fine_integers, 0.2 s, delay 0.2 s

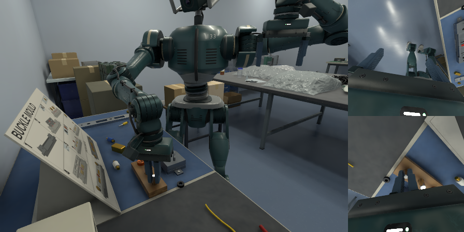R 582 -89 842, -1 1 -100, 0 -100 -1, 10. L 330 272 1130, 0 0 -100, 0 -100 0, 110. Base. Camera 980 46 1188, -92 -17 -36, -17 99 -3
58163,-8904,84176,-31291,61,167,1041,33043,27165,112989,-31369,-20,-48,11000,0,0,0

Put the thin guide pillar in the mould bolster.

58142,-8908,85312,-31290,56,163,0,33043,27164,112990,-31369,-20,-48,11000,-4,22,0
